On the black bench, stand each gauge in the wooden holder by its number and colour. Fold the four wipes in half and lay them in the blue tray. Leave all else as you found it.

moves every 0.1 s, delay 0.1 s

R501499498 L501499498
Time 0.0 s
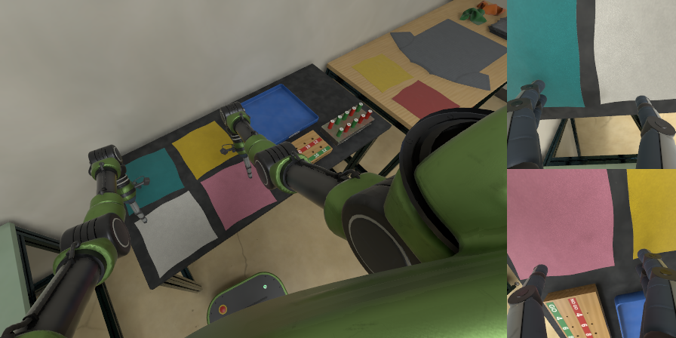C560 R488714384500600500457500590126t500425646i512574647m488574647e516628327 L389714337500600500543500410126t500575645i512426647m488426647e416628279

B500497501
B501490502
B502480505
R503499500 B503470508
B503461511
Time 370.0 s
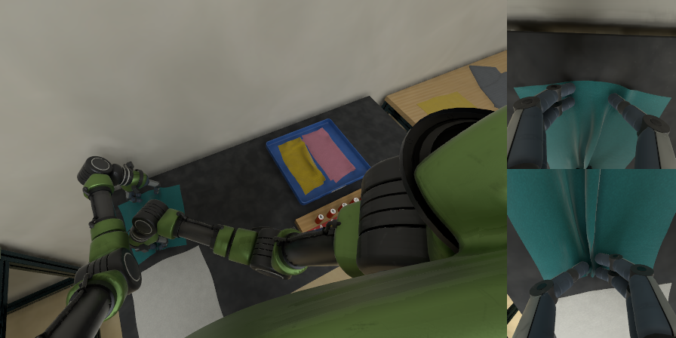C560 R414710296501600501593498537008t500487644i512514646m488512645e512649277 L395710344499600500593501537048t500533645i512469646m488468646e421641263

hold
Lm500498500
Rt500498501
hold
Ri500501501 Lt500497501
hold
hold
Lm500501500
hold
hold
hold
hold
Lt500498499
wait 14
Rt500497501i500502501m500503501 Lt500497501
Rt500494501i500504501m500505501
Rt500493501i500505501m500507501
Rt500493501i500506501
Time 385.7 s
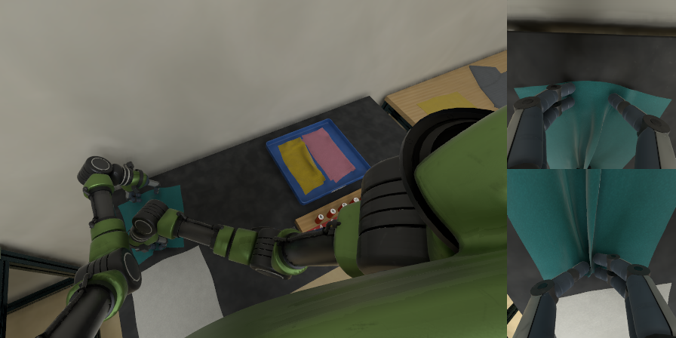C560 R414710296501600501593498537005t500488644i512511646m488511646e513649278 L395710344499600500593501537048t500533645i512468646m488468646e421641263

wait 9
Lt500498501i500500501
hold
hold
hold
hold
Li500500499
Lt500498500
hold
hold
hold
Lt500498499
Rt500497501m500502501
Ri500502501
Rm500503501
Rt500497502i500503501
Rm500503501
Rt500496502i500503501m500503501
R501502500i500503501m500503501
Rt500495502m500503501
Lt500498501
Rt500494502i500503501
Rm500503501
Rt500494502
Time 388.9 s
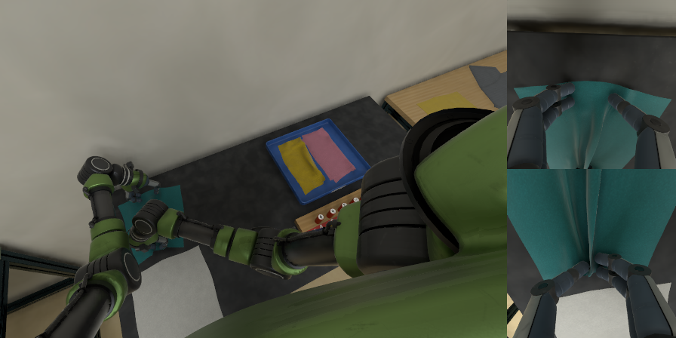C560 R414710296501600501593499537009t500487645i512513647m488513646e512649278 L395710344499600500593501537048t500533646i512468646m488468646e421641263

Rt500493502
hold
Rt500493502
Rt500493502
hold
Rt500493502m500502501
hold
hold
Rt500493502
hold
hold
Rm500502501 Lt500499499
Ri500501500
Rt500493503
hold
Ri500499500
Ri500499500 Lt500498501i500500501
R500503499m500501501
hold
Rt500493502
Rm500501500
hold
hold
Lt500499500
Rm500500499
Rm500500499
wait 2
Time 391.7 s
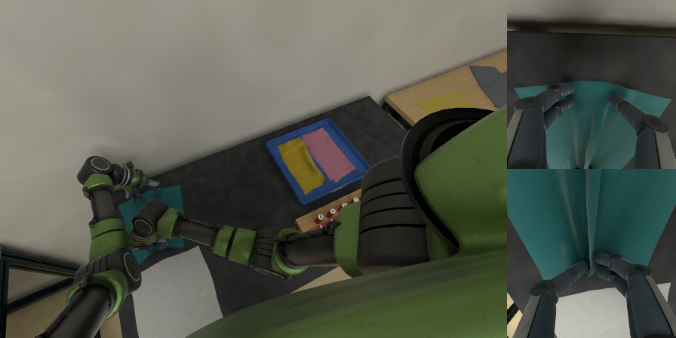C560 R414710296501600501593499537011t500486646i512514647m488514647e512649278 L395710344499600500593501537048t500533646i512468647m488468646e421641263

R500503499500500500500m500499501
Rt500493502
hold
Li500499499
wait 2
Rm500500499
Rt500493501
hold
Rt500496501
Rt500506498i500495498m500496499 Li500501501
Rt500515494i500489495m500489496
Rt500522489i500483492m500484493
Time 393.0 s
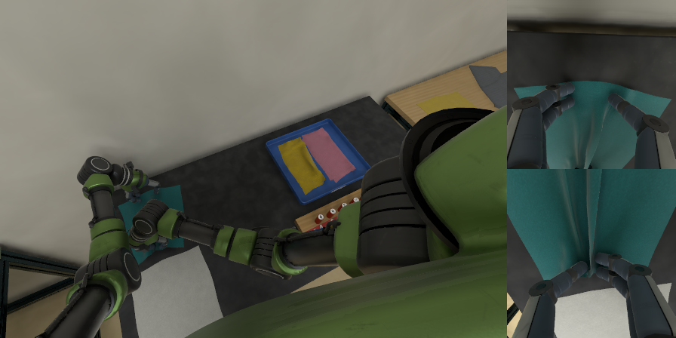C560 R414710296501600501593499537008t500487644i512512646m488512646e513649277 L395710344499600500593501537048t500533645i512467646m488468646e421641263

R501501500t500517491 Lt500499500
Rt500512495i500490497m500489496
Rt500510495i500491497m500491496
Rt500509496i500492497m500492497
Rt500508497i500493498
Rt500506498i500495498m500494498
Rt500505498m500495498 Lt500498500
Rt500504499i500496499m500495499
Rt500503499i500497499m500497499
Rt500502500i500498500
Rt500501500i500499500m500498500
Rt500500501m500499500 Li500499499
Rt500499501i500500501
Rt500498501i500501500m500500501
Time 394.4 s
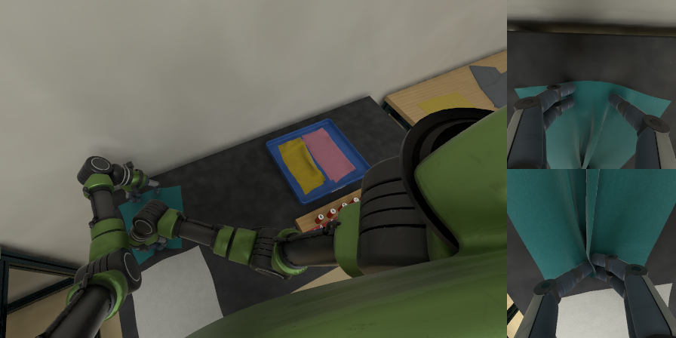C560 R414710296501600501593499537000t500493643i512508645m488509645e513649278 L395710344499600500593501537048t500534645i512468647m488468646e421641263

Rt500498501
Ri500501500
Rt500498501i500501501m500501501 Li500501501
Lt500498501
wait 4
Lt500498500
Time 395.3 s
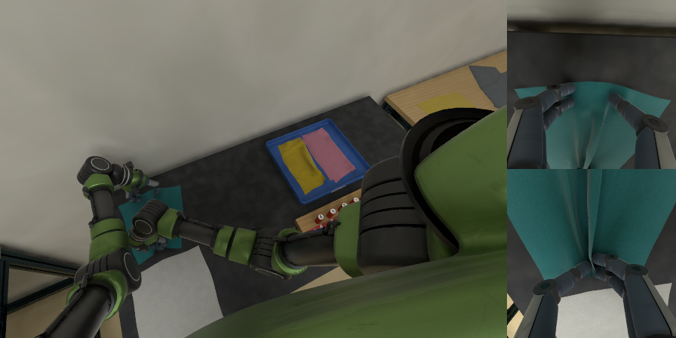C560 R414710296501600500593499537001t500491644i512509646m488509646e512649278 L395710344499600500593501537048t500533646i512468647m488468646e421641263

hold
hold
hold
Rm500502501 Lt500498499
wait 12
Lt500497501
hold
hold
hold
Lt500498500
hold
hold
Rt500499500m500501500
Rt500503499i500498499m500498499
Rt500505499i500496499m500497499
Rt500506497i500495498m500496498
Ri500495498
Rt500504498 Lt500498499
Rt500504499m500496499
Rt500507498i500494498m500494498
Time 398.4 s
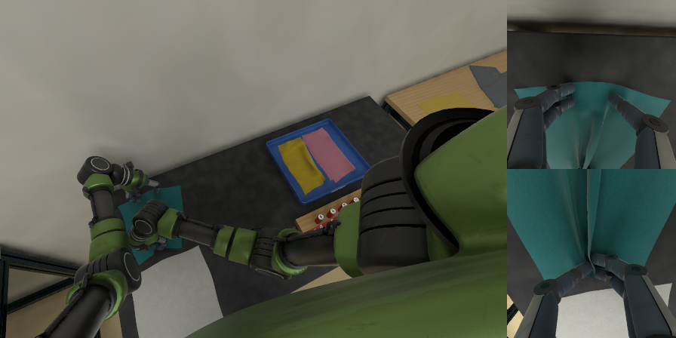C560 R414710296501600501593499537000t500492643i512508645m488509645e512649278 L395710344499600500593501537048t500533645i512468647m488468646e421641263

Rt500507497i500493498 L500503499
Ri500494498
Rt500505498i500495498m500495498
Rt500504499m500496499
Rt500503499i500496499
Ri500497499m500497499
Rt500502499
Rt500501500i500498500m500498500 Lt500498501
hold
Rt500501500m500499500
Rt500501500i500499500 Li500500499
Rt500500501
hold
hold
Rt500499500 Li500500501
hold
hold
Rm500500501
Ri500500501
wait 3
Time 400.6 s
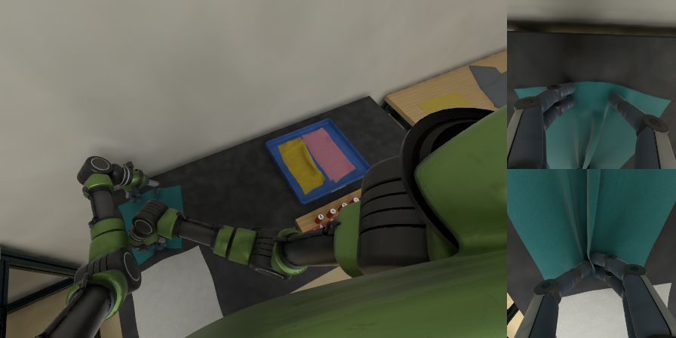C560 R414710296501600501593499537000t500491645i512508647m488508647e512649278 L395710344499600500593501537048t500533646i512468647m488468646e421641263

Lt500499500
hold
hold
hold
Li500499500
hold
hold
hold
hold
hold
hold
hold
hold
hold
hold
hold
hold
hold
hold
hold
Rt500502500i500498499m500499499
Rt500511495i500492496m500492496
Rt500520489i500484492m500484492
Rt500526483i500478488m500478488
hold
Lt500499500
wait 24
Rt500524485 Lt500500501
Li500498500
hold
Li500499500
Li500501500
hold
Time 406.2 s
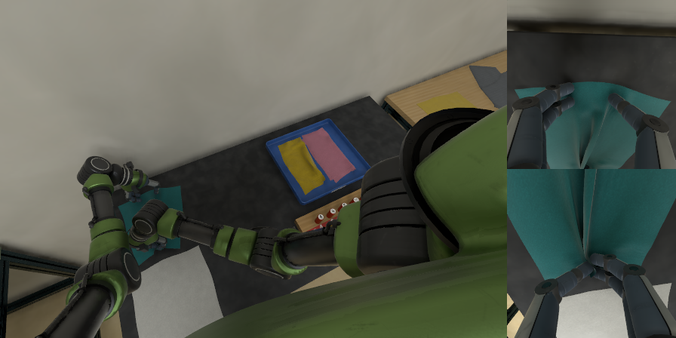C560 R414710296501600501593499537000t500494643i512506645m488508646e512649278 L395710344499600500593500537048t500533646i512468647m488468646e421641263

Lt500499500
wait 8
Li500501500
hold
Lt500499499
hold
hold
Lt500499500
hold
hold
R501499499499500503500 L500501499t500503501i500496501m500495501
R502496499498500505500 L500499499t500504501m500494500
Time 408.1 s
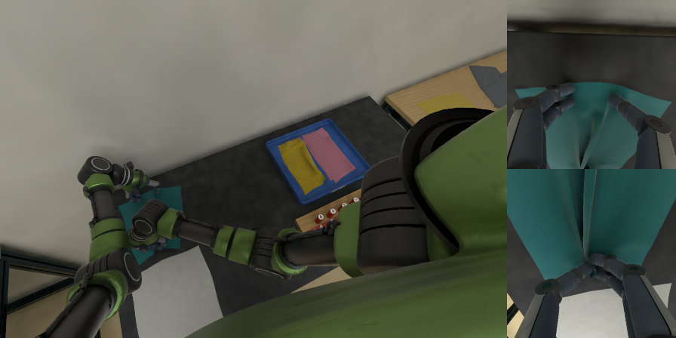C560 R414710296501600501593499537000t500494643i512506645m488508646e512649278 L395710344499600500593501537049t500534645i512468646m488468646e421641263

R502494500497499507500 L500497499t500504501i500495500m500494500
R502491500497499508500m500479489 L501495499t500504501i500495500
R502489500497500508500 L501494499t500504501i500497500m500499500
R502487499497500508500 L501494499t500501500i500500499m500501500
R502486499497500508500 L501495499t500499500i500501500
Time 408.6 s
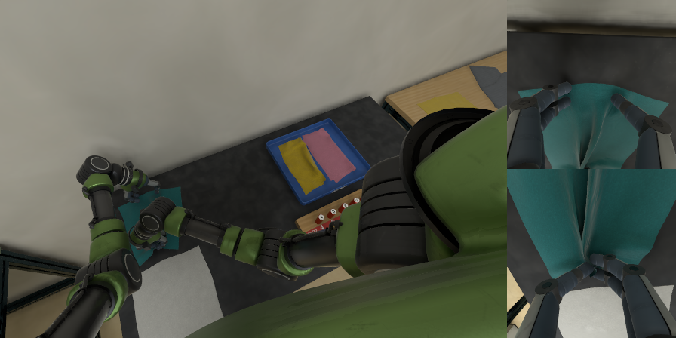C560 R415707296492600497592508537000t500494643i512506645m488507645e518650276 L396709344499600499593501537058t500538646i512463647m488462647e422641262

R502486500497500508500 L501495499
R502487500497500507500 L501495500m500501500
R501487500497500507500 L501496500
R501491500 L501497500t500500499
hold
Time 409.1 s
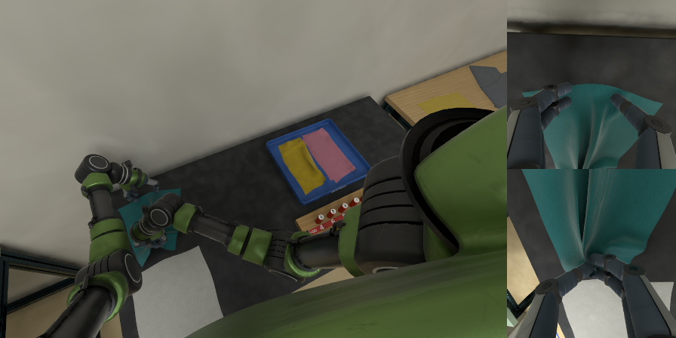C560 R415702296481598492591520537000t500494643i512506645m488506645e522652276 L395707344499600500593501537057t500537646i512464647m488463647e422641262

hold
R501499499 L501499499
hold
hold
hold
R502500500 L502499500
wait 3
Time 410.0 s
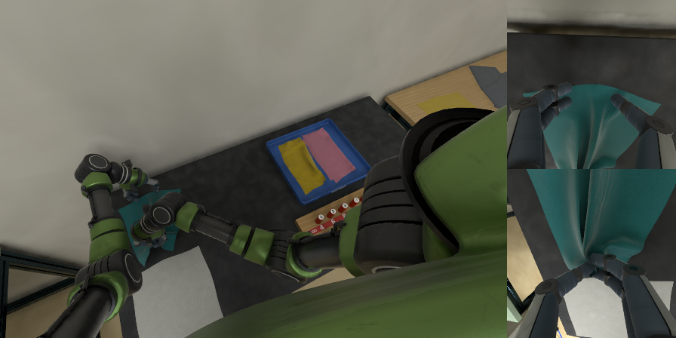C560 R415701296479597492590522537000t500495643i512506645m488506645e523652276 L395707344499600499593501537057t500537645i512464647m488464647e422641262

L503501497
L504503495t500495500i500504500m500504500
L506505493t500498500i500502500m500502500
L505505493t500493499i500506499m500506499
L504505494t500501500i500501500m500501500
L503505496i500499500
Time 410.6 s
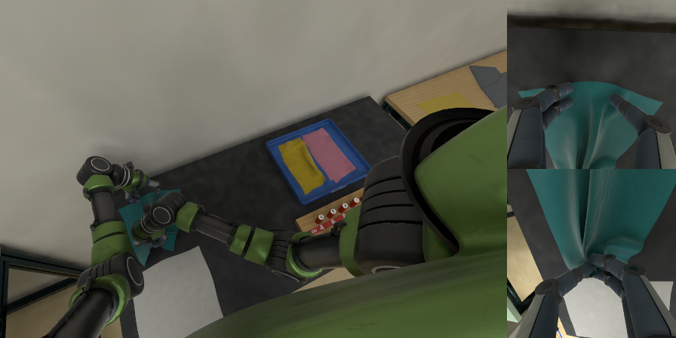C560 R415701296479597492590522537000t500495643i512506645m488506645e523652276 L397708342499600500593502537051t500534645i512467647m488466646e423642261

L502505498t500503501
L501504499m500499500
L501503500
hold
hold
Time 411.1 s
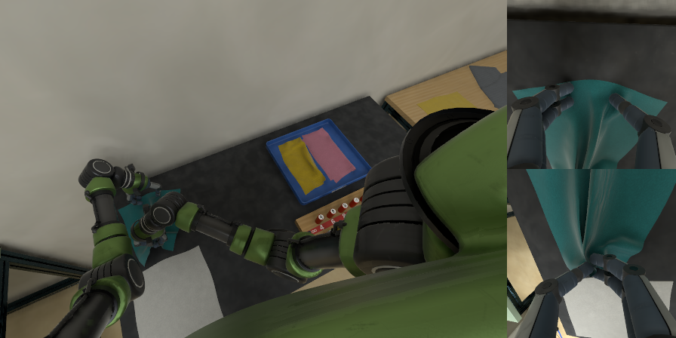C560 R415701296479597492590522537000t500495643i512506645m488506645e523652276 L397710342499600500593501537051t500535645i512466647m488467647e423643260

R501500500
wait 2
Lt500499500i500501500m500501500
Lt500492499i500507499m500507499
Lt500484497i500512498m500512498
L501502499t500481495i500515497m500515497
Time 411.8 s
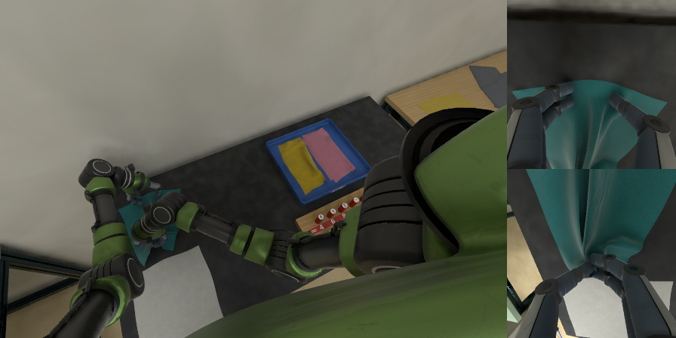C560 R415701296479597492590522537000t500495643i512506645m488506645e523652276 L397710342499600500593501537047t500532645i512468646m488469646e423643260

Lt500485496i500512498m500511498
Lt500495499i500509499
Lt500501502i500504501m500501501
Lt500503503i500502501
Lt500504502i500500501m500498501
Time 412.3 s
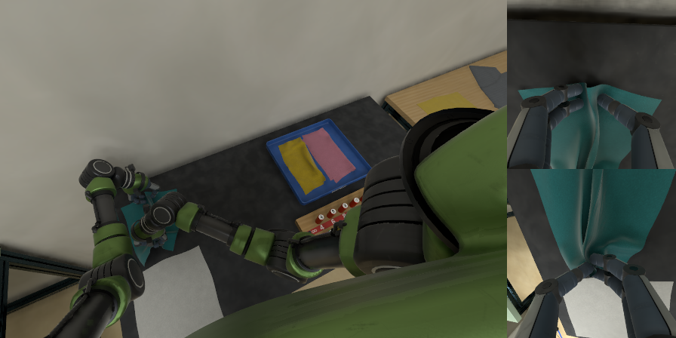C560 R415701296479597492590522537000t500495643i512506645m488506645e523652276 L397710342498600500593502537020t500517642i512479645m488481644e423643260

Lt500507502i500497501m500495501
Lt500510502i500493501m500491502
Lt500511502i500493501
Lt500511502i500492501m500493501
Lt500510502i500494501m500494501
Lt500509502i500495501m500494501
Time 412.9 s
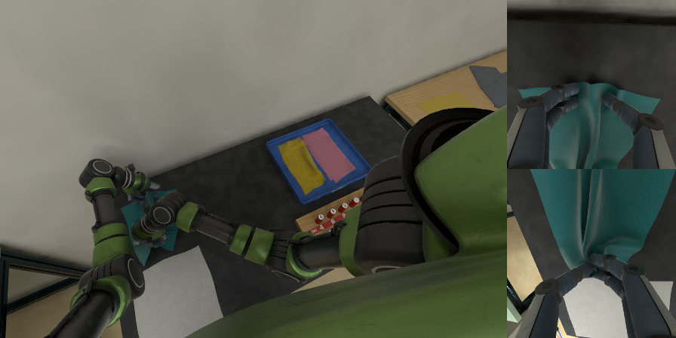C560 R415701296479597492590522537000t500495643i512506645m488506645e523652276 L397710342498600500593502537035t500526645i512473646m488475646e423643260

Lt500505502i500498501m500498501
Lt500499500i500502500m500502500
Lt500492498i500507499m500508499
Lt500486496i500512497m500512497
hold
Lt500506502i500498501m500500501
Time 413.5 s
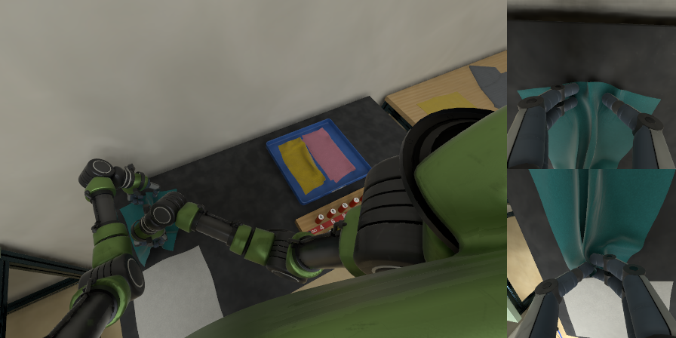C560 R415701296479597492590522537000t500495643i512506645m488506645e523652276 L397710342498600500593502537029t500521644i512476646m488474646e423643260

Lm500495502
Lt500508503i500496502m500497502
Lt500506502m500497501
Lt500503502m500499501
Lt500493499i500506499m500507499
Lt500485494i500513496m500513496
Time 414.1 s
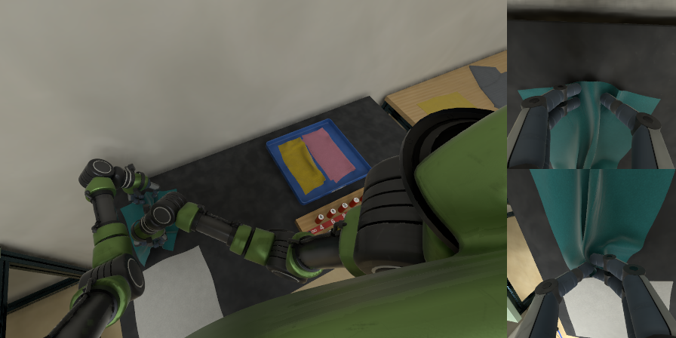C560 R415701296479597492590522537000t500495643i512506645m488506645e523652276 L397710342499600500593501537027t500521644i512477646m488477646e423643260

Lt500482493i500515495m500516495
Lt500489496i500510497m500510497
Lt500499501i500502500m500503500
Lt500504503i500498502m500499502
Lt500506503i500496502m500496502
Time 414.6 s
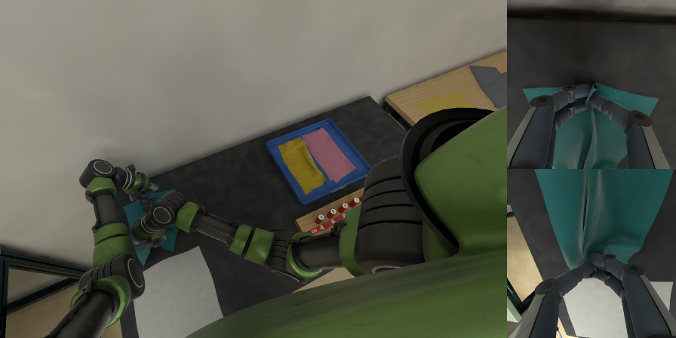C560 R415701296479597492590522536000t500495643i512506645m488506645e523652276 L397711341499600499593501537000t500506640i512490642m488490643e423643260

Lt500509504i500493503m500494503
Lt500504503i500497502m500497502
Lt500499501i500500501m500500501
Lt500497500i500502500m500502500
Lt500494498i500505499m500505499
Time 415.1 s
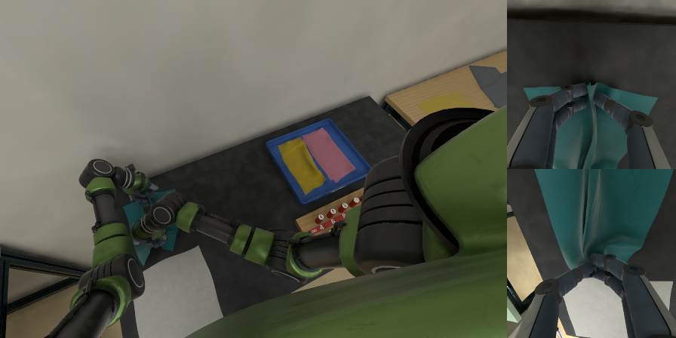C560 R415701296479597492590522537000t500495643i512506645m488506645e523652276 L397710342499600500593501537007t500511643i512487645m488488645e423643260

Lt500488495i500510497m500509497
Lt500485492i500513495m500513495
Lt500483491i500515494m500515494
Lt500482489i500517492m500516492
Lt500482489m500516492
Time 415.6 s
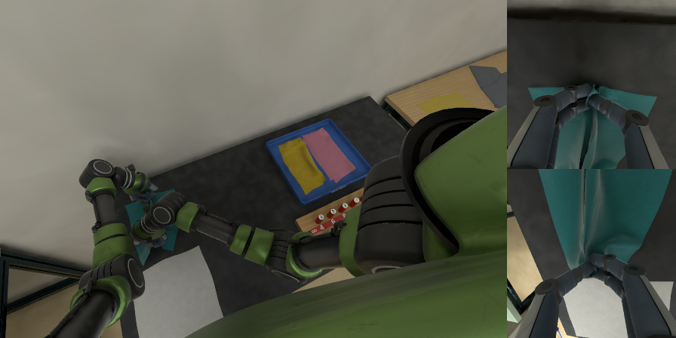C560 R415701296479597492590522536000t500494643i512506645m488506645e523652276 L397710342499600499593502537000t500504641i512492644m488493644e423643260

Lt500482489i500517492m500516492
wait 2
R501498499 L501497500
R502497499 L501494500
R502496500 L502489500
R503495500 L502485500m500516492
R503494500 L502482500
R503494500 L502482500500500499500
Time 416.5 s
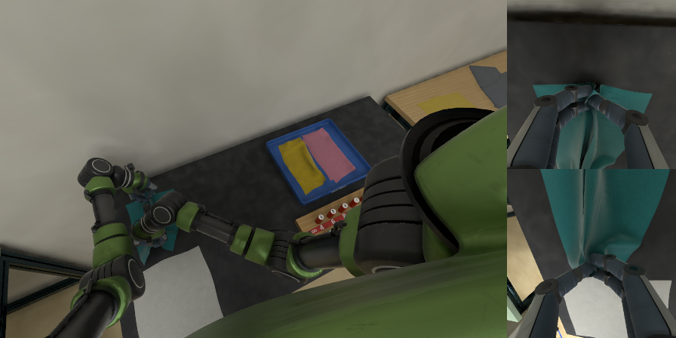C560 R415700296479597492590522536000t500494643i512506645m488506645e524652276 L397708342499600500593502537000t500504641i512492644m488494644e423643260

R504494500 L502482500
R504493501 L503482500
R507489501 L505479501501499500500
R509485502500499501500 L508478501
R512482502 L510476501
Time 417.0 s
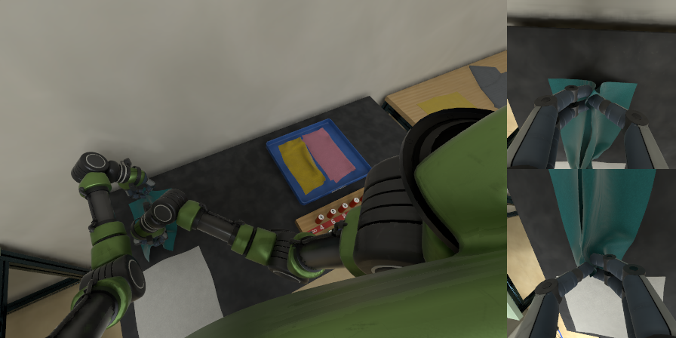C560 R417697297479597492590522536000t500494643i512506645m488506645e525652276 L398700342499600500593501537000t500504641i512492644m488494644e424643259

R514481502 L512476501
R515481503499499501500 L513476502
R516481503 L514477503500499500500
R518482504500499500500 L516478504
R520482505 L519479505
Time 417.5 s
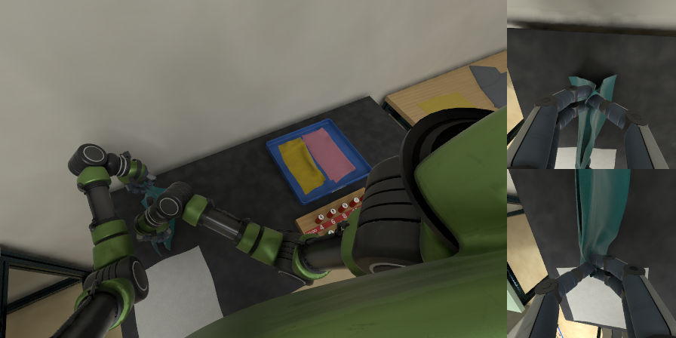C560 R422689298478597491589524538000t500495643i512506645m488506645e528653275 L403690343499600501592500538000t500504641i512492644m488494644e425644259

R525483508501499497500 L524481507500499500500
R529484509502499496500 L528483509
R532487511502499494500 L531486510500498500500
R533488511503499494500 L532487511
R533488512502499494500 L533488511
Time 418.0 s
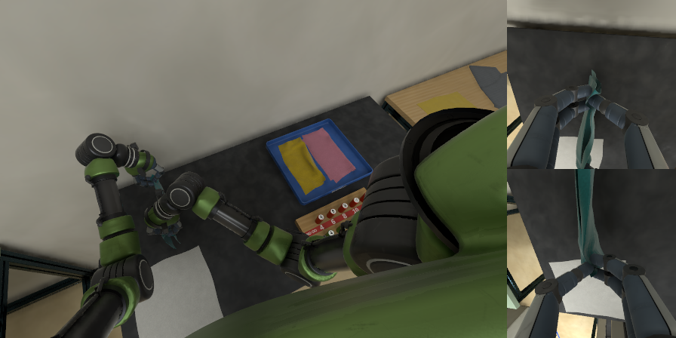C560 R432682301481598492590520539000t500495643i512506645m488506645e533654274 L412682346499600500592501540000t500504641i512492644m488494644e429644260

R534488512502498494500 L533488511500499499500
R534488512502498494500 L533489511
R533489511503498494500 L532489511500499500500
R528491509503499495500 L528490510500499500500
R522493507502500496500 L522492507
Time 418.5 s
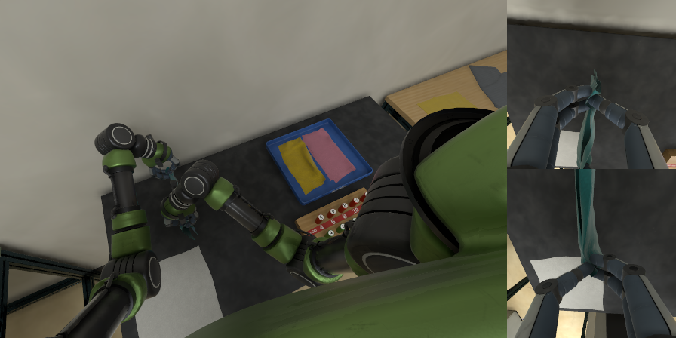C560 R447677307490599495590511542000t500495643i512506645m488506645e536654273 L426678351500600500591500541000t500504641i512492644m488494644e433643263

R513495504501500497500 L513495503
hold
hold
L500499499
hold
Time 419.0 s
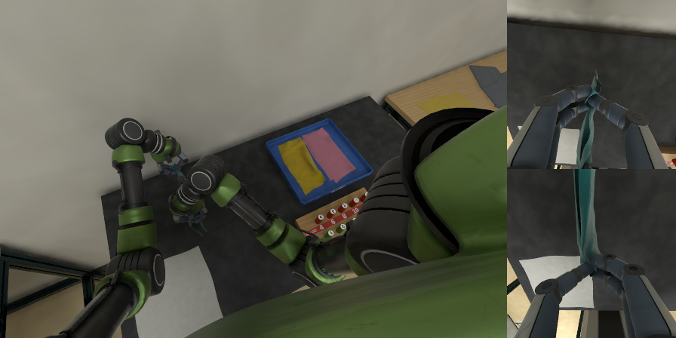C560 R452676309494600497590507542000t500495643i512506645m488506645e537654272 L432676353500600500591500542000t500504641i512492644m488494644e434643265

hold
hold
hold
hold
hold
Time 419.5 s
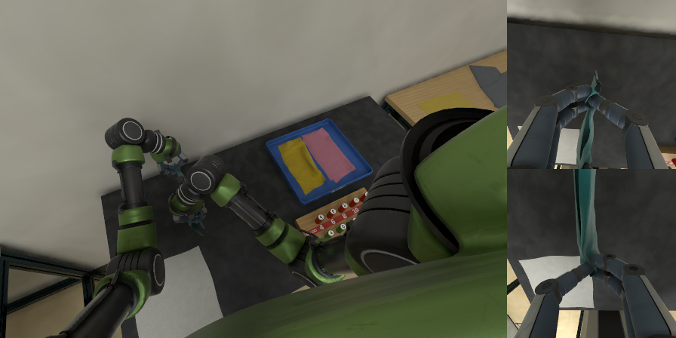C560 R452676309494600497590507542000t500495643i512506645m488506645e537654272 L432676353500600500591500542000t500504641i512492644m488494644e434643265

hold
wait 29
B500498500
B500491500
B499480500
B499468501
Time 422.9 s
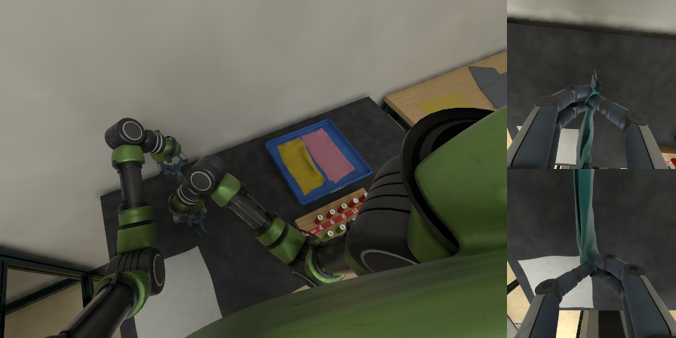C560 R453676309494600497590506542000t500495643i512506645m488506645e538654273 L432676354500600500591500542000t500504641i512492644m488494644e435643265

B499459501
B499450501
B498443500
B498437501
B499434501
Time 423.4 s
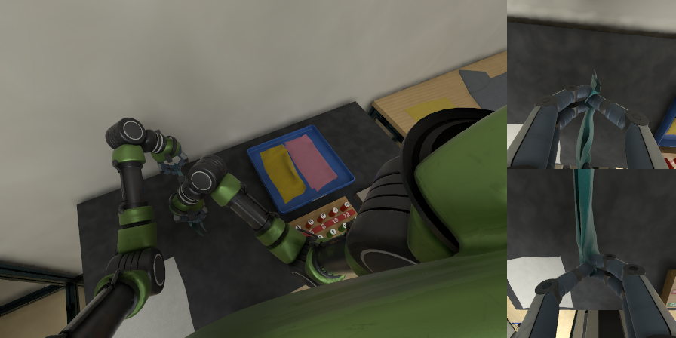C560 R453676309494600497590507542000t500495643i512506645m488506645e535654271 L432676354500600500591500542000t500504641i512492644m488494644e432643263

B499432501
B498431501
B498433501
B498436501
B499442500
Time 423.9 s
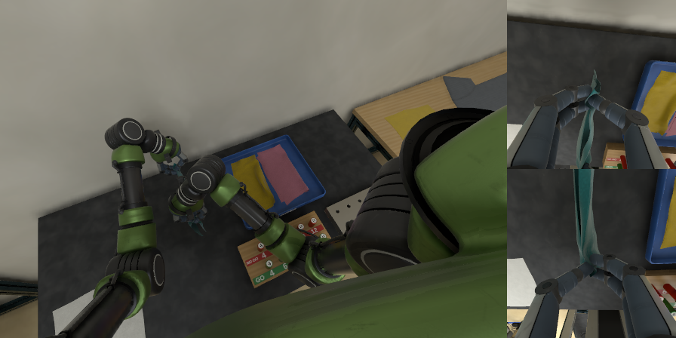C560 R452676309494600497590507542000t500495643i512506645m488506645e534654271 L431676353500600500591500542000t500504641i512492644m488494644e431643263

B499448500
B499457501
B499467501
B499477500
B499488500
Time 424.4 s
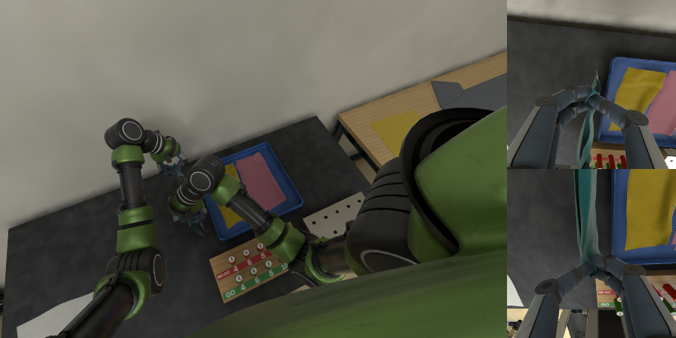C560 R451676309493600497590507542000t500495643i512506645m488506645e535654271 L431676353499600500591501542000t500504641i512492644m488494644e432643263

hold
hold
hold
hold
hold
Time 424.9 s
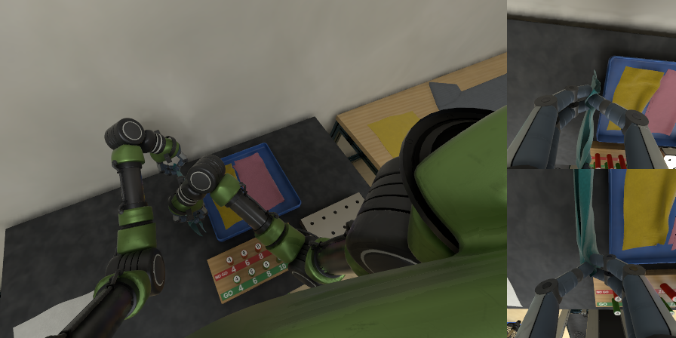C560 R453676309494600497590507542000t500495643i512506645m488506645e538654273 L432676354500600500591500542000t500504641i512492644m488494644e435643265

hold
hold
hold
hold
hold
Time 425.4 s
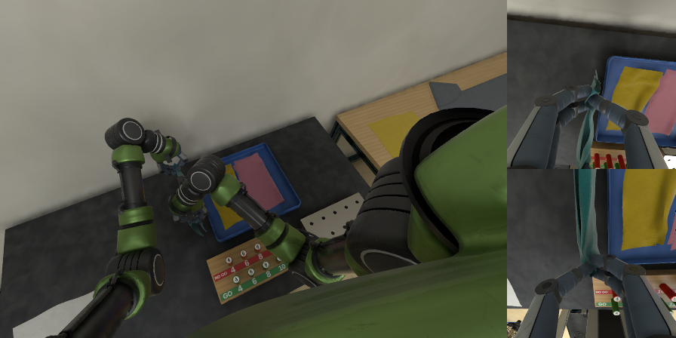C560 R452676309494600497590507542000t500495643i512506645m488506645e537654272 L432676353500600500591500542000t500504641i512492644m488494644e434643265

hold
hold
hold
hold
hold
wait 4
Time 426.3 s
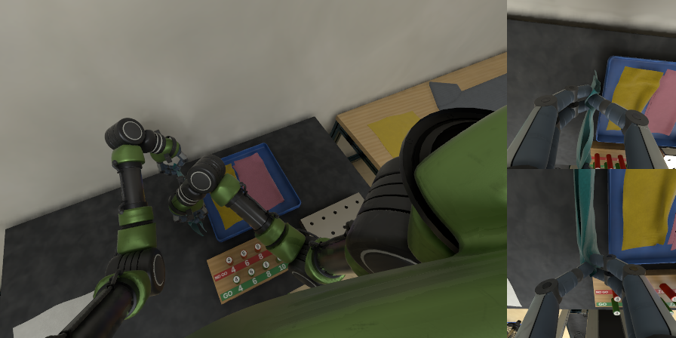C560 R452676309494600497590507542000t500495643i512506645m488506645e537654272 L432676353500600500591500542000t500504641i512492644m488494644e435643265

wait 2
R503503500 L503502500
R506506501 L506505501500500501500
R510512503500500501500 L511510503
R513515504499500502500 L514513505499500502500
R515519505 L516516506499500502500
R516519505499500502500 L517516506499500502500
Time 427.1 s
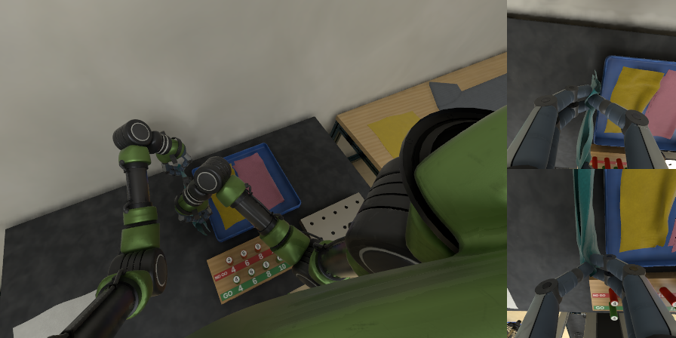C560 R456680310493600496590508542000t500495643i512506645m488506645e540654271 L435680355498600499591502542000t500504641i512492644m488494644e436643265

R516519505 L517517505499500502500
R516519505500501502500 L517516505
R516519505 L516516506500500502500
R516518505500500502500 L516515506500501502500
R516516506 L517514507499500503500
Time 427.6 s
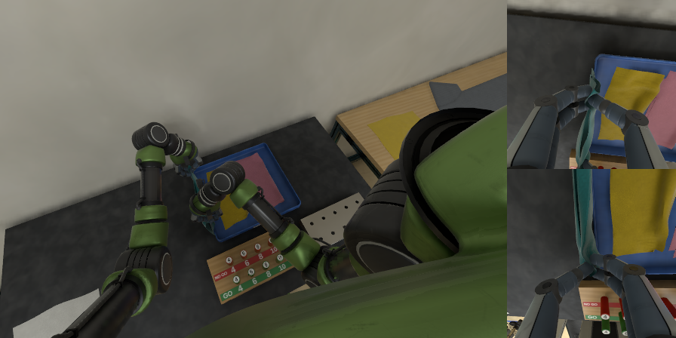C560 R462688313490599496590511541000t500495643i512506645m488506645e545655266 L442687358495600498591505542000t500504641i512492644m488494644e439642266

R516515506499500502500 L517513506499500503500
R515513506 L517512507499500503500
R514511505499500502500 L516512506499500503500
R514510505499500502500 L517511506499500503500
R514509505499500503500 L517510506499500503500
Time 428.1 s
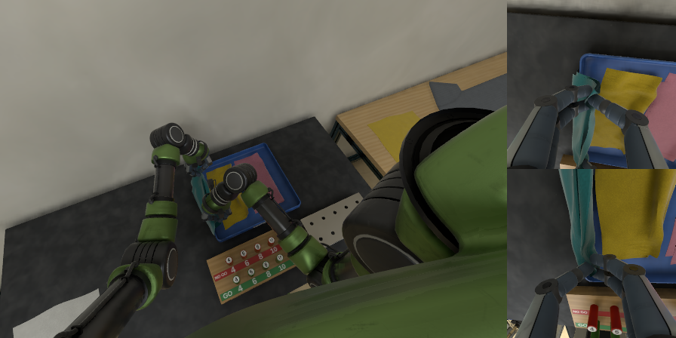C560 R468694316487599494590514541000t500495643i512506645m488506645e548654263 L449693361491599495590510541000t500504641i512492644m488494644e442641269

R514509505 L517509507499500504500
R514509505499500502500 L517509507499500504500
R514509505499500502500 L517510507499500504500
R514508506499500503500 L517509507499500503500
R514508506 L517509506499500503500
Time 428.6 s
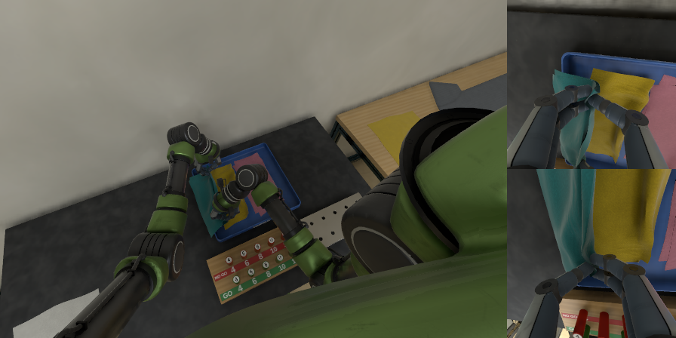C560 R474698319484598493589518541000t500495643i512506645m488506645e549654260 L456697364485599493590516541000t500504641i512492644m488494644e446638273

R514508506499500502500 L517508506499500503500
R513507504499500502500 L516508506499500503500
R512506504 L514507505
R511506504499500501500 L513506505499500502500
R510506504499500501500 L513506504499500502500
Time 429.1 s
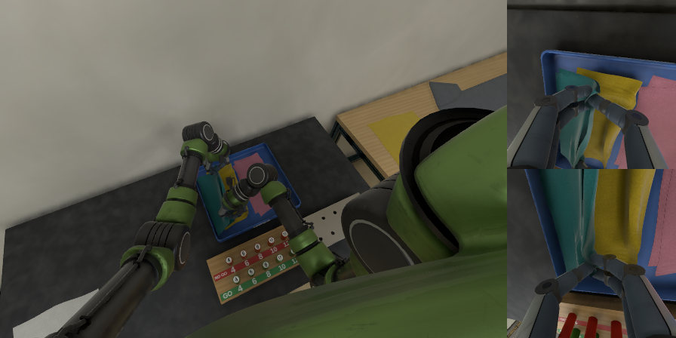C560 R480702321480598491589522541000t500495643i512506645m488506645e549654258 L463701367481598491589520541000t500504641i512492644m488494644e449634278

R510505504499500502500 L512505505499500502500
R511505504 L513505505500500502500
R511505504500500502500 L513505505500500502500
R510505504 L513505505499500502500
R509504503 L510504504499500502500
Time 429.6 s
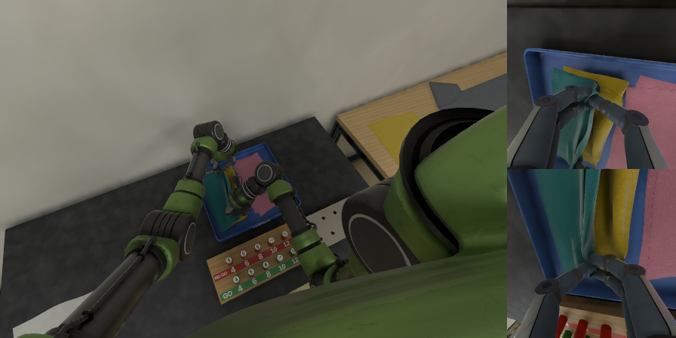C560 R484704323477597490588525540000t500495643i512506645m488506645e549654257 L468704370478597490588524541000t500504641i512492644m488494644e453630283

R507503502499500501500 L508502503
hold
L502500499
hold
hold
hold
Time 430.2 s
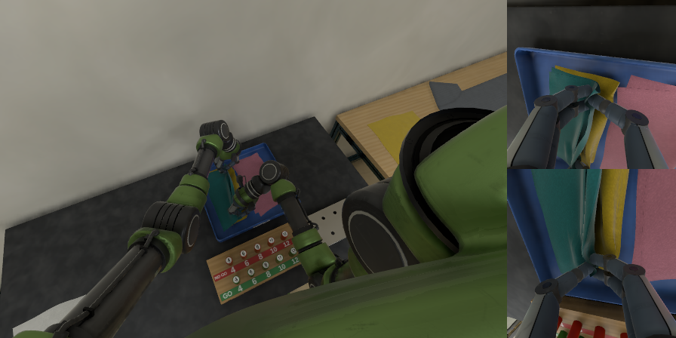C560 R487705324476597489588526540000t500495643i512506645m488506645e548654257 L471705371477597489588526540000t500504641i512492644m488494644e455626287

hold
R499499499 L498499498
hold
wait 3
R501499499501500498500t500520488i500483491m500483491 L501499499501500499500t500485491i500514493m500513493
R502499500502500497500t500505496i500496497m500496497 L502499500502500497500t500499499i500502499m500501499
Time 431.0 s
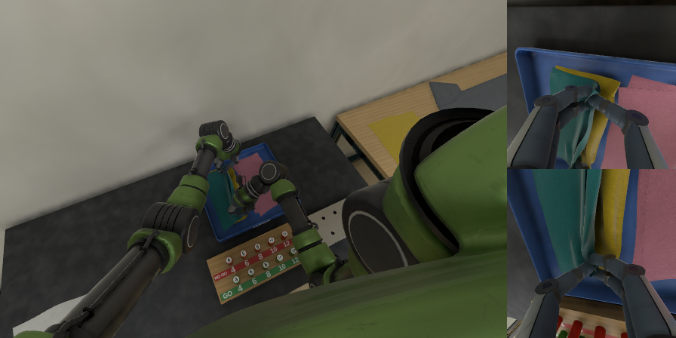C560 R486705324476597489588526540000t500495643i512506645m488506645e548654257 L471705371477597489588526540000t500504641i512492644m488494644e455626286

R503499500503500495500t500487502i500512501m500512501 L503499500502500496500t500515504i500489502m500487502
R503499501503500495500t500481503i500517501m500517501 L503499501502500495500t500521505i500484503m500482503
R505499501502500496500t500479504i500519502m500519502 L505498501502500496500t500520505i500484503m500483503
R506499502501500497500t500489502i500510501m500510501 L506499502502500496500t500511502i500491501m500491501
R508499503501500497500t500496500 L508499502502500497500t500504500
